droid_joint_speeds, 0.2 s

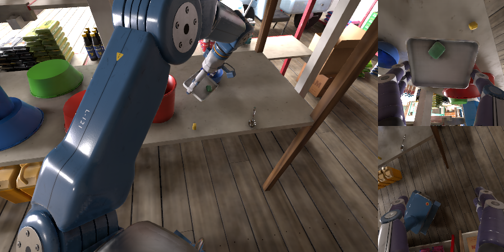R joints 171 36 86 -12 -70 56, 543 -364 1019, 26 36 -89, 47 -86 -21, 126, tips 0 -75 146, 12 74 147, -12 74 147. L joints 135 4 68 -33 -69 11, 639 365 880, -2 46 -89, -100 -2 1, 115, tips 0 67 146, 12 -66 147, -12 -65 147. Torso joints 528. Camera 139 47 1288, 53 40 -75, 59 -81 -1

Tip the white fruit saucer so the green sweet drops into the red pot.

[0.00, 0.00, 0.00, 0.00, 0.00, 0.00, 0.00, 0.000, 0.000, 0.000, 0.000, 0.000, 0.000, 0.000, 0.000, 0.000, 0.23, 0.00, 0.34, -0.42, 0.04, 0.24, 0.20, 0.000, 0.000, 0.000, 0.000, 0.000, 0.000, 0.000, 0.000, 0.000, 0.000]
